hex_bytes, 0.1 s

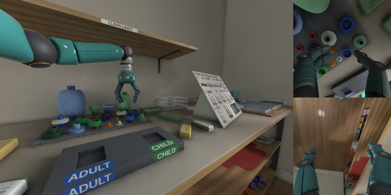R 417 62 141, 0 100 -1, -66 0 75, 126, tips 0 -75 146, 12 74 147, -12 74 147. L -99 69 511, 2 100 9, 98 0 -22, 58, tips 0 38 146, 12 -37 147, -12 -37 147. Base. Camera 183, 0 11 99, 100 0 0

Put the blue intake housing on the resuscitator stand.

8008008008008008000008008008008008008008008008008CF81585F7F281983F899800800800800800800800800800800800800
